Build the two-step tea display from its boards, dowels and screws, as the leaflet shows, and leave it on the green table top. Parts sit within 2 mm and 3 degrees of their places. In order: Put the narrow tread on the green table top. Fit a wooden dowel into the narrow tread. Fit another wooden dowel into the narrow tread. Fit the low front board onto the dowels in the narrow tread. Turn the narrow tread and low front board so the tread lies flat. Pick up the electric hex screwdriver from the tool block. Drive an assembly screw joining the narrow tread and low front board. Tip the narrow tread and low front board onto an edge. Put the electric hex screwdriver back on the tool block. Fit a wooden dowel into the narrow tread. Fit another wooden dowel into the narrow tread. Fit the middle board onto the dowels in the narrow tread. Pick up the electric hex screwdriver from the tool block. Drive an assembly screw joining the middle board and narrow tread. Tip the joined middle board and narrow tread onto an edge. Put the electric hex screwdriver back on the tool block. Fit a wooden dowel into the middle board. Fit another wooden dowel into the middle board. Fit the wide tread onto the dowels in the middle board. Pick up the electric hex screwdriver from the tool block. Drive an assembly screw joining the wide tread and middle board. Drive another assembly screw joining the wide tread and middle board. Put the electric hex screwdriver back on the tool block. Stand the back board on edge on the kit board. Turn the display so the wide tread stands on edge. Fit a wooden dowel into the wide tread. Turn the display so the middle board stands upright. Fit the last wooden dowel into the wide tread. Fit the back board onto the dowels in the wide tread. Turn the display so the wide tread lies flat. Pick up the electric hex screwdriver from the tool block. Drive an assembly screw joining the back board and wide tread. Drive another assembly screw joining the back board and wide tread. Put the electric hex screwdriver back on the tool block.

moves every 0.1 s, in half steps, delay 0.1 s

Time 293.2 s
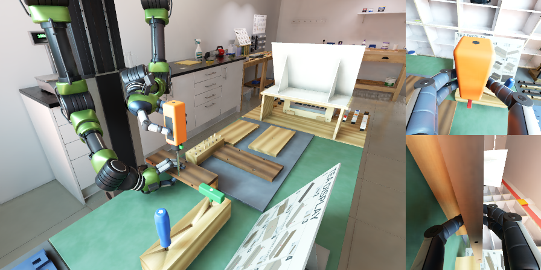C527 R478616407585499552499400499008t500489644i512513646m488513646e382565441 L480557376576539447443500418035t500524643i512473646m488472646e448561502

L487470623500488500500
L491474624500488500500
L497482625500486500500
L503488626500486498500
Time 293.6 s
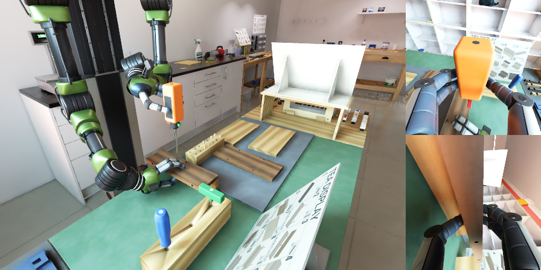C527 R478616407585499552499400499008t500489644i512513646m488513646e382565441 L477551397578539452447500415035t500524643i512473646m488472646e448564518

L507494627500486498500
L511498627498486500500
L515504626498486500500
L521508625500486500500
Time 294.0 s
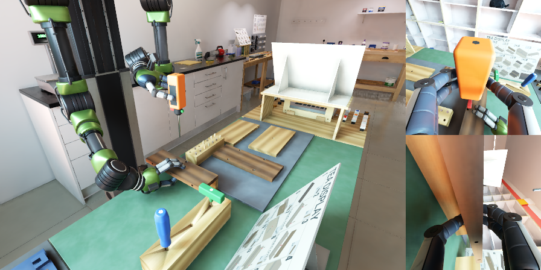C527 R478616407585499552499400499008t500489644i512513646m488513646e382565441 L478550420582539458454500411035t500524643i512473646m488472646e449565537

L526516621500486500500
L533524616500486500500
L542538610500486498500
L549548601500486498500
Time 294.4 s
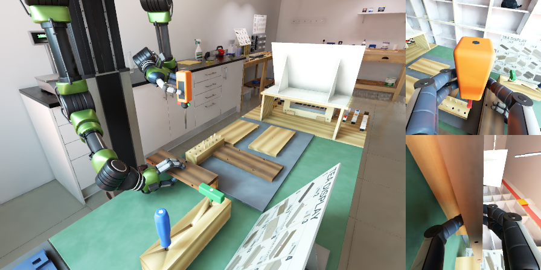C527 R478616407585499552499400499008t500489644i512513646m488513646e382565441 L483553441585539464461500408035t500524643i512473646m488472646e452561558

L557558590500486498500
L563568578500486500500
L569576565500488500500t500462480i500537483m500537483
L568576555500490500500
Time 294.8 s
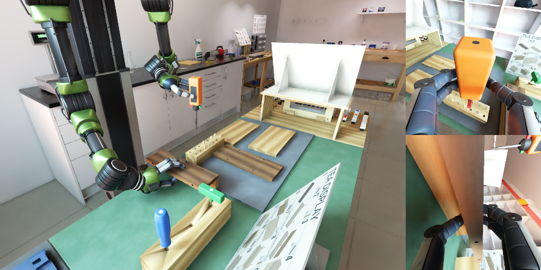C527 R478616407585499552499400499008t500489644i512513646m488513646e382565441 L493563458588539471469500405035t500524643i512473646m488472646e448553576

L547552536
L522524517500496500500
hold
hold
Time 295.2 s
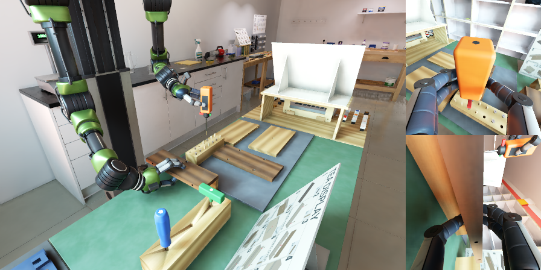C527 R478616407585499552499400499008t500489644i512513646m488513646e382565441 L502573465589539475473500404035t500524643i512473646m488472646e436550580

Rt500535477i500466479m500465478
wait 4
L498500500
hold
hold
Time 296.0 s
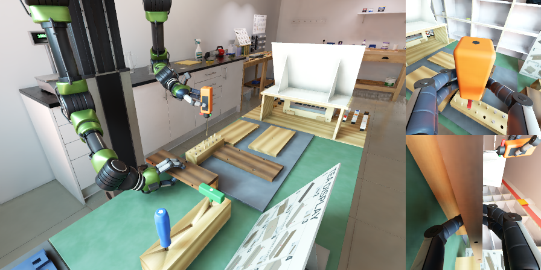C527 R478616407585499552499400499008t500488644i512513646m488513646e382565441 L503574465589539476474500404035t500524643i512473646m488472646e436550579

hold
L500512498502500498500
L503526496
L500528498
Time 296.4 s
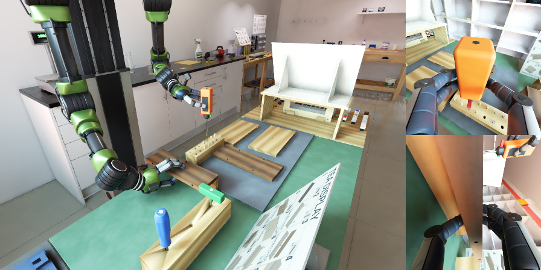C527 R478616407585499552499400499008t500488644i512513646m488513645e382565441 L503575465589539476474501404035t500524643i512473646m488472646e436550579

L500520502
L498512502
L498508502t500462481i500538483
L496508501
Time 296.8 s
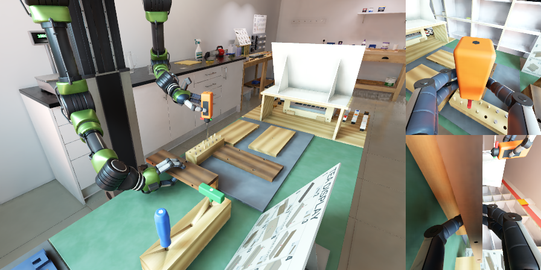C527 R478616407585499552499400499008t500488644i512513646m488513645e382565441 L503579465589539476474501404035t500524643i512473646m488472646e436551578

L495508503
L497508504
R500500502
hold
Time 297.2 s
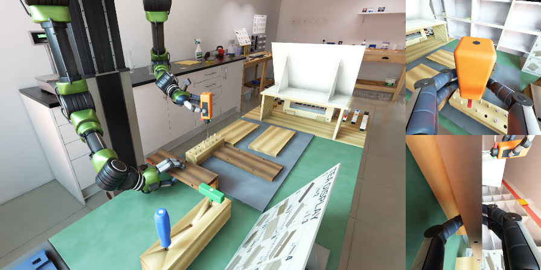C527 R478616407585499552499400499008t500488644i512513646m488513645e382565441 L502580465589538476474501404035t500525644i512473646m488473646e437551578

Rt500534478
R500500502
hold
hold
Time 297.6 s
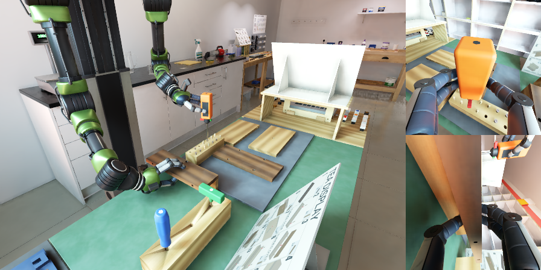C527 R478616407585499552499400499008t500488644i512513646m488513645e382565441 L503580465589538476474501404035t500525644i512473646m488473646e437551578

hold
hold
hold
hold
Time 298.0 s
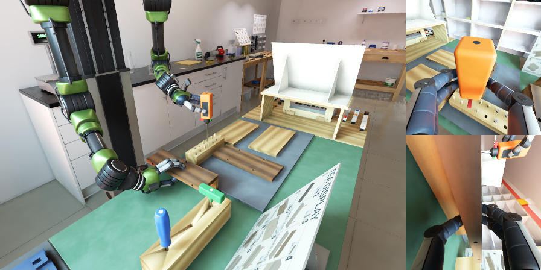C527 R478616407585499552499400499008t500488644i512513646m488513645e382565441 L503580465589538476474501404035t500525644i512473646m488473646e437551578

hold
hold
hold
hold
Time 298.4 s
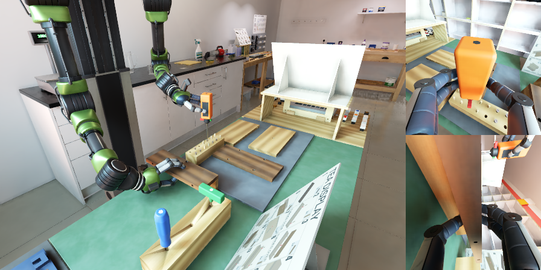C527 R478616407585499552499400499008t500488644i512513646m488513645e382565441 L503580465589538476474501404035t500525644i512473646m488473646e437551578

hold
L500494500
L502482500
L502464500
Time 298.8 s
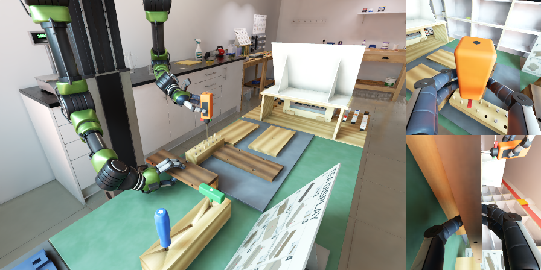C527 R478616407585499552499400499008t500488644i512513646m488513645e382565441 L503580465589539476474501404035t500525644i512473646m488473646e437551578

L500446500
L498440502
L496436497
L494434473502502500500
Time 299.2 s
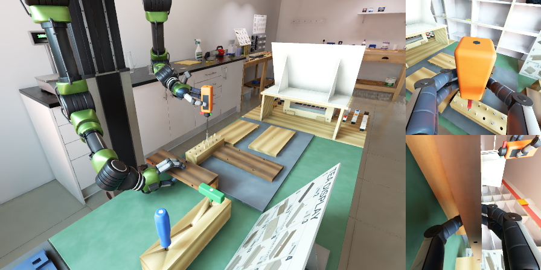C527 R478616407585499552499400499008t500488644i512513646m488513645e382565441 L503571464589539476474501404035t500525644i512473646m488473646e436551578

L489430442502506498500
L481436410500508498500
L472448393500508498500
L463464383500506500500
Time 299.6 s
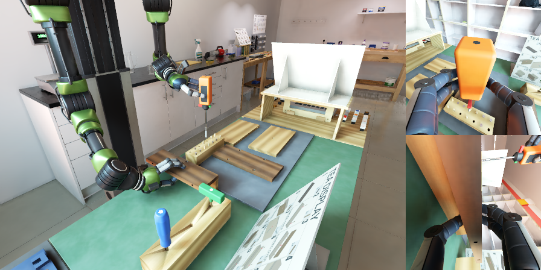C527 R478616407585499552499400499008t500488644i512513646m488513645e382565441 L501559453588539473470502404035t500525644i512473646m488473646e441556570

L455476382500508500500
L447488385
L438498389500506500500
L433514395498506502500
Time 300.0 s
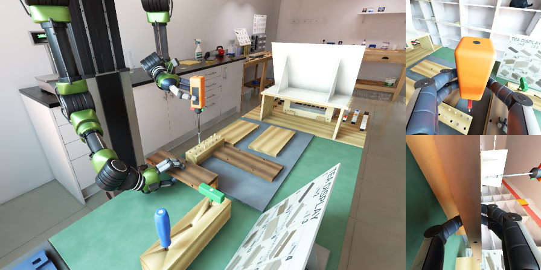C527 R478616407585499552499400499008t500488644i512513646m488513645e382565441 L491556429587538470467503406035t500525644i512473646m488473646e449564543

L434528405498506502500
L453524438
L476512472
hold
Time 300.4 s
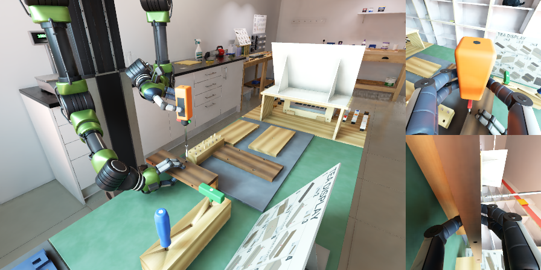C527 R478616407585499552499400499008t500488644i512513646m488513645e382565441 L482560416587538468465502406035t500525644i512473646m488473646e449565532

hold
Lt500462482i500537482m500537483
L499496504500502500500
hold
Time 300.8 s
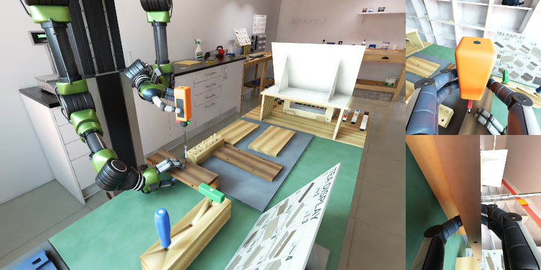C527 R478616407585499552499400499008t500488644i512513646m488513645e382565441 L482560416586539468464501407035t500525644i512474646m488473646e449565532

hold
Lt500460480i500536483
hold
hold
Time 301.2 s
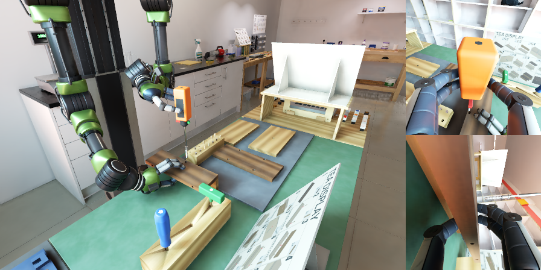C527 R478617407585499552499400499008t500487644i512513645m488512645e382565441 L482560416586539467464502407035t500526644i512474645m488474646e449565532

hold
hold
L499498504
hold
hold
L499498504
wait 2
L497510504500500502500
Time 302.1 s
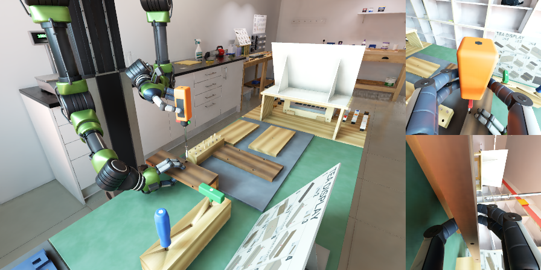C527 R478617407585499552500400499008t500487644i512513645m488512645e382565441 L482560416586539467464502407035t500526644i512474645m488474646e449565532

R500496502498500502500 L497520504497500504500
R500496502495500503500 L497524504
R500496502495500503500 L498518502
R500496502495500503500 L498516502
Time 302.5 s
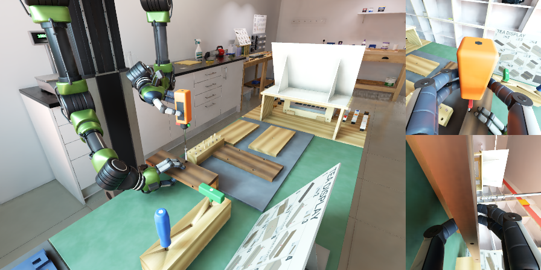C527 R478616407585501552501400500008t500487644i512512645m488512645e382565441 L482563416585540467464500407035t500526644i512474645m488474646e449565534

R498496500495500503500 L498514502
hold
hold
hold
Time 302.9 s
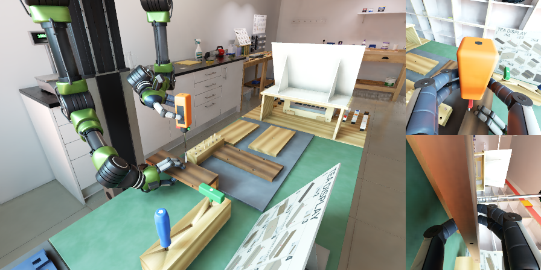C527 R478616407585504552503400503008t500487644i512512645m488512645e382565442 L482566416585540467464500407035t500526644i512474645m488474646e449565534

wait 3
R498498502
hold
hold
L498510502
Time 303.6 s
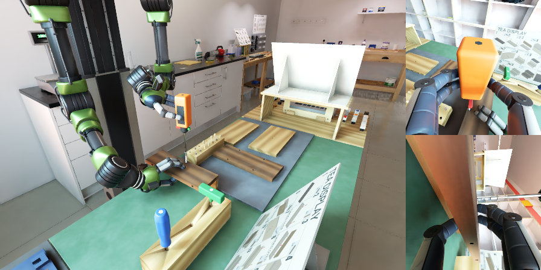C527 R478616407585504552503400503008t500487644i512512645m488512645e381565442 L482566416585540467464500407035t500526644i512474645m488474646e449565534

L497518504
L497520504
L499512504
L500508502
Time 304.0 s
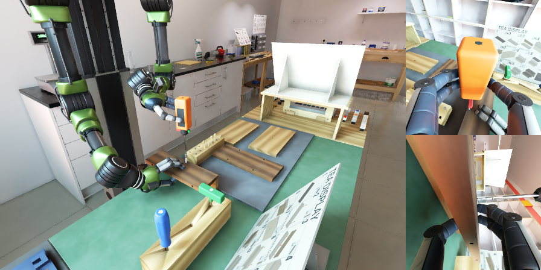C527 R478616407585504552503400503008t500487644i512512645m488512645e381565442 L482569416586540467464500407035t500526644i512474645m488474646e449565535

L500510502502500502500
L500512502
L499514504503500505500
L499514504
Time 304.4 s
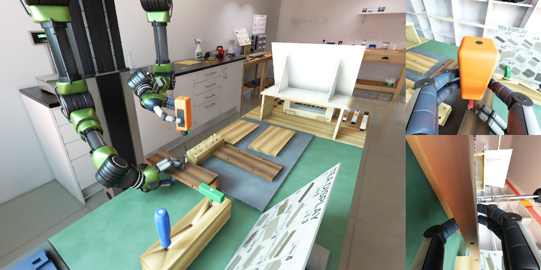C527 R478616407585504552503400503008t500487644i512512645m488512645e382565442 L482569416585540467464500407035t500526645i512475645m488474645e449565535

L499514504
Lt500459479i500534484m500534484
L499514504
L499514504
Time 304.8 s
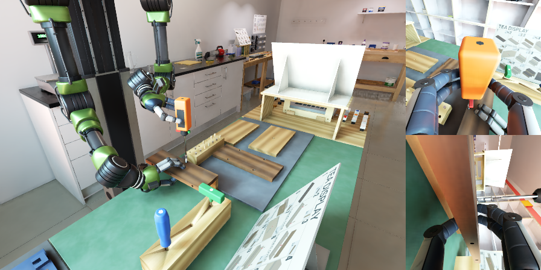C527 R478616407585504552503400503008t500487644i512512645m488512645e382565442 L482569416585541467464500407035t500527645i512475645m488475645e449565535

L499514504
L499514504
hold
L499512504i500533486m500533486
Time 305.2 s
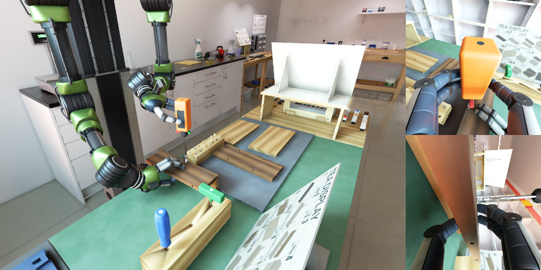C527 R478616407585504552503400503008t500487644i512512645m488512645e382565442 L482570416585541467464500407035t500527645i512475644m488475644e449565535

L499512504
L499512504
hold
L499512504
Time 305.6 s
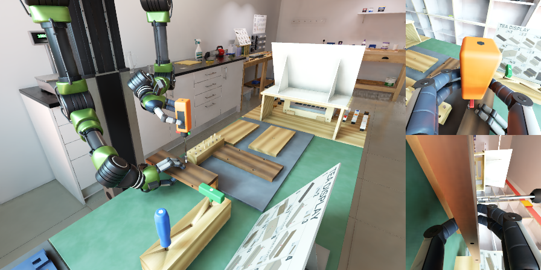C527 R478616407585504552503400503008t500487644i512512645m488512645e382565442 L482570416585541467465500407035t500527645i512475644m488475644e449565535

hold
L497512504502502500500
hold
hold
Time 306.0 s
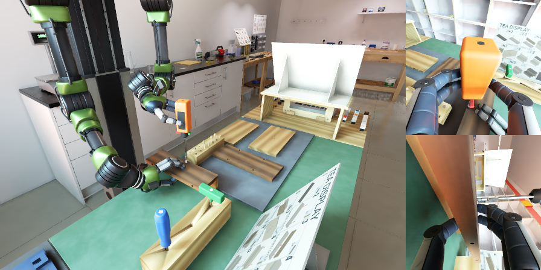C527 R478616407585504552503400503008t500487644i512512645m488512645e382565442 L482571416585541468465500406035t500527645i512475644m488476644e449565535

L499510504
L499512504
hold
hold
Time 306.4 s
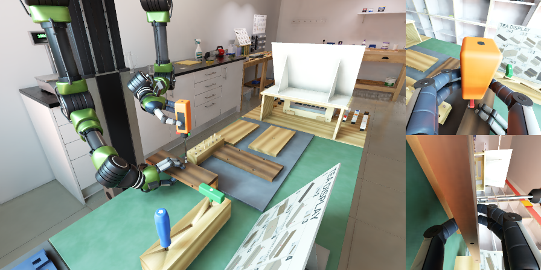C527 R478616407585504552503400503008t500487644i512512645m488512645e381565442 L482571416586540468465500406035t500527645i512475644m488476644e449565535

L499510504
L499512504t500458477
hold
hold
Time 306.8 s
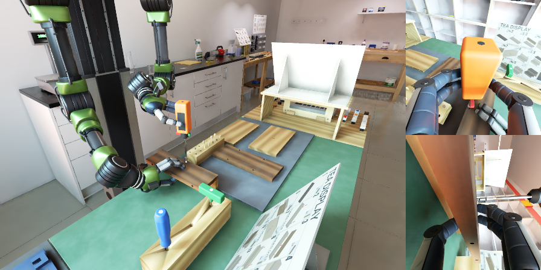C527 R478616407585504552503400503008t500487644i512512645m488512645e382565442 L482572416586540468465500406035t500528645i512475644m488476644e449565535

L497512504
hold
hold
L499512504
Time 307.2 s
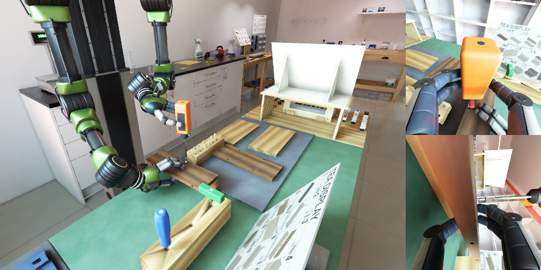C527 R478616407585504552503400503008t500487644i512512645m488512645e382565442 L482572416586540468465500406035t500528645i512475644m488476644e449565535

hold
L499512504
L499512504
hold
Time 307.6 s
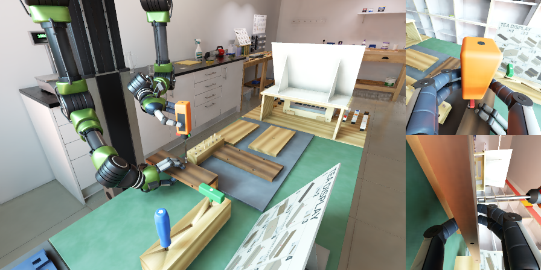C527 R478616407585504552503400503008t500487644i512512645m488512645e382565442 L482572416586540468466500406035t500528645i512475644m488476644e449565535

L499512504t500457477i500532488m500532487
hold
hold
hold
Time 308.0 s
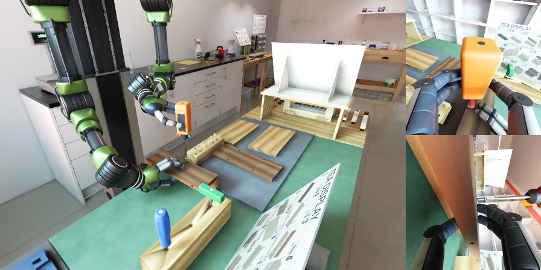C527 R478616407585504552503400503008t500487644i512512645m488512645e381565442 L482573416586540468466500406035t500528645i512475644m488476644e449565535

hold
hold
hold
hold
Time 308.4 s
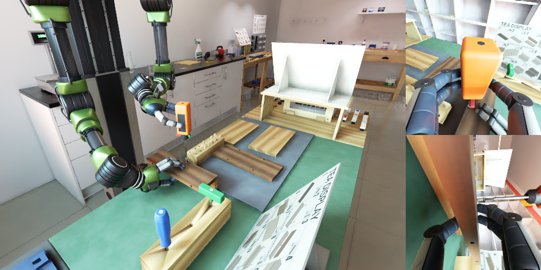C527 R478616407585504552503400503008t500487644i512512645m488512645e381565442 L482573416586541469466500406035t500528645i512475644m488476644e449565535

hold
hold
Lt500457476
hold
